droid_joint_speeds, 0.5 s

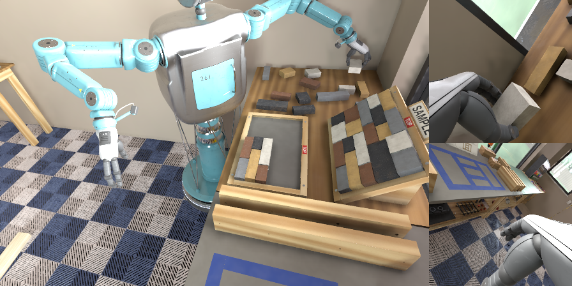R joints 58 111 -60 133 59 -54 66, 380 -474 164, 0 -1 -100, 91 -42 0, 96, tips 15 -12 123, 21 106 124, 4 106 125. L joints 82 113 -100 83 78 -30 16, 254 774 85, -13 16 -98, -80 -60 0, 49, tips 16 -15 124, 22 -80 125, 4 -80 125. Torso joints 261. Base. Camera 1003 -420 715, -68 30 -67, 48 87 -10

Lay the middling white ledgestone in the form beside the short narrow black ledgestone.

[0.00, 0.00, -0.01, 0.00, -0.01, 0.00, 0.01, 0.00, 0.000, 0.000, 0.000, 0.000, 0.000, 0.000, 0.000, 0.000, 0.000, 0.08, 0.07, 0.02, 0.91, -0.91, -0.46, 1.09, 0.64, 0.000, 0.000, 0.000, 0.000, 0.000, 0.000, 0.000, 0.000, 0.000, 0.003, 0.000, 0.000, 0.000]
